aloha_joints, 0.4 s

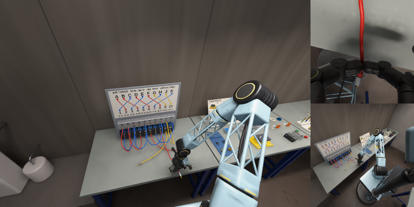R joints 44 56 39 137 -101 32 158, 462 -52 53, 0 0 -100, 26 -96 0, 0, tips 0 -13 158, 30 96 176, 0 9 160, -30 96 176. Torso joints 686. Base. Head -9 36. Camera 27 189 1004, 80 -12 -58, -15 -99 0
[0.775, 0.984, 0.681, 2.400, -1.770, 0.562, 2.755, 0.00, 0.000, -0.013, 0.158, 0.030, 0.096, 0.176, 0.000, 0.009, 0.160, -0.030, 0.096, 0.176, 0.686, 0.000, 0.000, 0.000, -0.151, 0.621]

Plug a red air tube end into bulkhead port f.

[0.685, 0.869, 0.756, 2.372, -1.525, 0.595, 2.181, 0.00, 0.000, 0.004, 0.147, 0.030, 0.094, 0.176, 0.000, -0.016, 0.141, -0.030, 0.094, 0.176, 0.684, 0.000, 0.000, 0.000, -0.154, 0.622]
